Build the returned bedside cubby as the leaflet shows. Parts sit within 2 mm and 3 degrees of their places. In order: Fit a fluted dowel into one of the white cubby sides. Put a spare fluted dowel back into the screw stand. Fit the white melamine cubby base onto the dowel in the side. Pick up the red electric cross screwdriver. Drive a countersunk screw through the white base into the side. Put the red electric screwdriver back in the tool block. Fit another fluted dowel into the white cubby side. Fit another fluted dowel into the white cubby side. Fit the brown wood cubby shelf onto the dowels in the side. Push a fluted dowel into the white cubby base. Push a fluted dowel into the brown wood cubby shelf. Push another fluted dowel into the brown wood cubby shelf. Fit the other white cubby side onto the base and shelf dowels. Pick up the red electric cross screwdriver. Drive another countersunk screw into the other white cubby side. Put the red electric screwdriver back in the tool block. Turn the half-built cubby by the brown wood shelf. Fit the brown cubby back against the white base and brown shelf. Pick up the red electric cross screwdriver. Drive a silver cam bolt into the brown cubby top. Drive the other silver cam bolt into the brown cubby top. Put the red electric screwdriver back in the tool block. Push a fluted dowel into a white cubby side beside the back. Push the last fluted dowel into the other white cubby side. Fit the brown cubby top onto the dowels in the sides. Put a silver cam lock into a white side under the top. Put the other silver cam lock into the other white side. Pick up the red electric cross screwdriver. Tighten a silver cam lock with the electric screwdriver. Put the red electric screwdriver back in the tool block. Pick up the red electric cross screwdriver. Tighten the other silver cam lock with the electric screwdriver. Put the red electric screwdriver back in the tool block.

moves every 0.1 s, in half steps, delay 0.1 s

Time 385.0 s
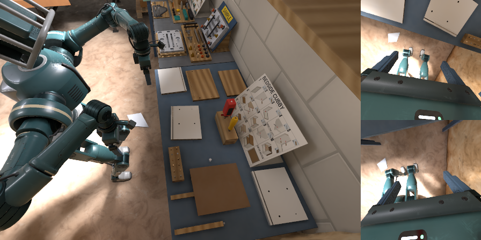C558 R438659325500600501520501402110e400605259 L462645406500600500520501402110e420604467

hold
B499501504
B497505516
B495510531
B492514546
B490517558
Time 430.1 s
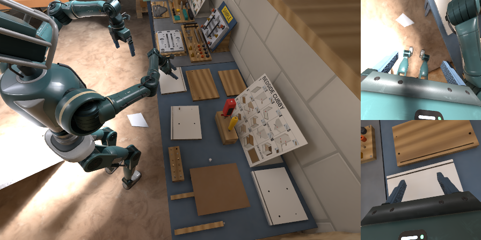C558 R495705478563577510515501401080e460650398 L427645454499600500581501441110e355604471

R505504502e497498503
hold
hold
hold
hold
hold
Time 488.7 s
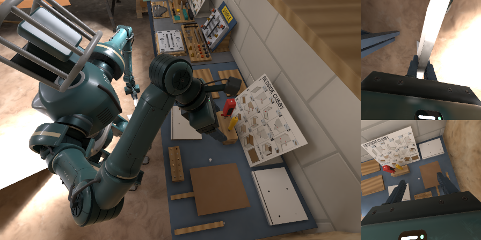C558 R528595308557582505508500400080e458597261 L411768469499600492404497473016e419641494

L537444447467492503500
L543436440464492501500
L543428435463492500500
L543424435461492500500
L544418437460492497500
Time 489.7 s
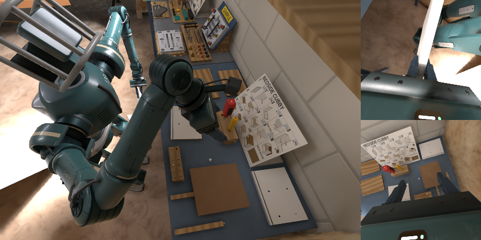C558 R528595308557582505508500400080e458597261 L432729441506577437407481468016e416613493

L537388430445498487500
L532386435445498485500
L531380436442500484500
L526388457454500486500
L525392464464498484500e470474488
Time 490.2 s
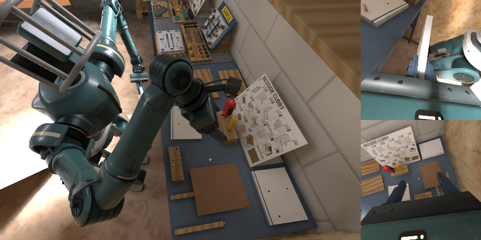C558 R528595308557582505508500400080e458597261 L442697426516540410405482474016e410605490

L525400464467500483500e468482491
L525422464474506478500
L526446462483512472500
L527468459490516470500
L529482458494518468500
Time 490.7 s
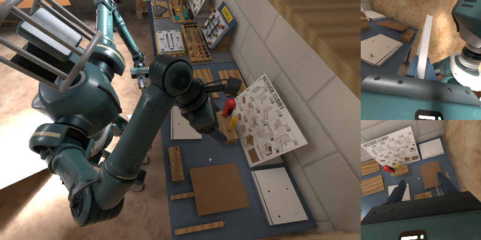C558 R528595308557582505508500400080e458597261 L448679417516519403402496483016e406605490

L531488458496518467500
L531488458497518465500
L531486460499516464500
L531482460499516464500
L536476460497514456500
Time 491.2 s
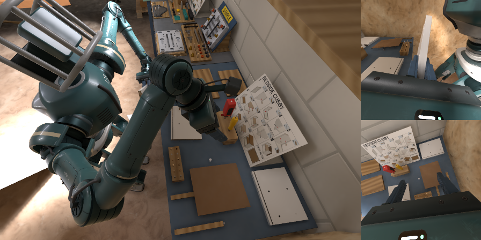C558 R528595308557582505508500400080e458597261 L456676406504514401403523499017e412617494

L538476461498514451500
L538472461499514449500
L542474460499512449500
L544486459501506454500
L545500456504500462500
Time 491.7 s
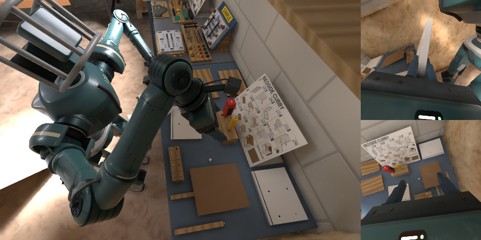C558 R528595308557582505508500400080e458597261 L465671395496515401419557512016e420628495

L552518453509492464500
L562534450513484467500
L567536452514478471500
L566532454512476471500
L566524454512476470500
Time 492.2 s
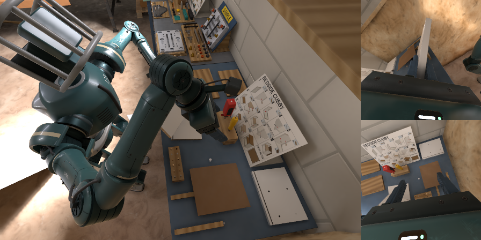C558 R528595308557582505508500400080e458597261 L481678382514525404438578511016e432642492

L564516455509476468500
L562504456506478467500
L557496458506478467500e579486466
L553488460506476467500e576486463
L548486464506476467500e568496460
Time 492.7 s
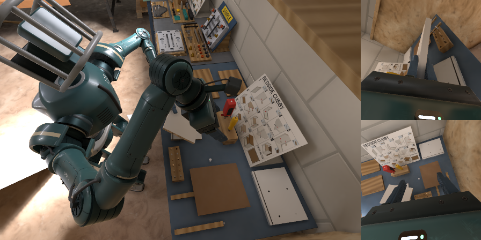C558 R528595308557582505508500400080e458597261 L499680369544524414463593507016e451644484

L544476465502476467500
L541468469500476468500
L533462470498476468500
L528460474498478468500
L520464479496482474500
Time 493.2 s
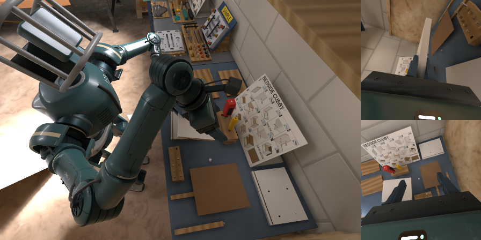C558 R528595308557582505508500400080e458597261 L508673361566510425487599502016e465647473

L513470484496486480500
L507482491497492488500
L503492497500498494500
hold
L500496500500500496500
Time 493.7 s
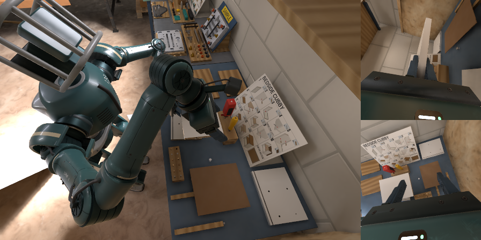C558 R528595308557582505508500400080e458597261 L511668358573501431499600500016e468650469

hold
hold
hold
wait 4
B496499500
B484498499
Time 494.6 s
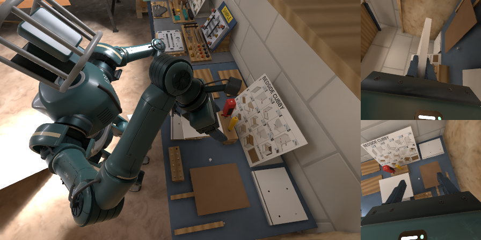C558 R528595308557582505508500400080e457597261 L511668358573500431499600500016e467650469

L496496500 B468497497
B455497496
B448496496
L498496501 B449496496
B455496496
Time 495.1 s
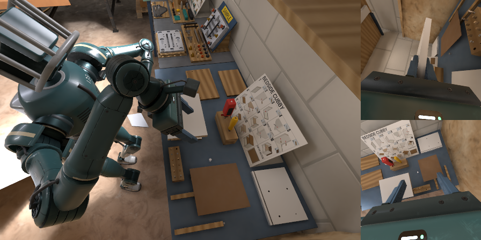C558 R503595306557582504507500400080e433597261 L487668357572500430499600500016e446650468

B468497497
B484499499
hold
hold
hold
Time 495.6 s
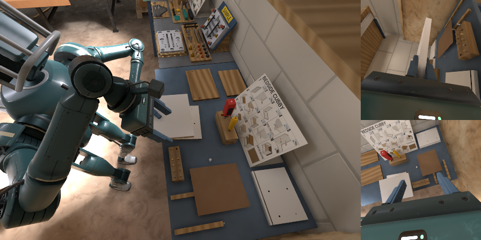C558 R495595306557582504506500400080e424597261 L479668356571500430499600500016e437650468

hold
hold
hold
R498504501504500500470 L506498500
R494510502508500499500 L515498500
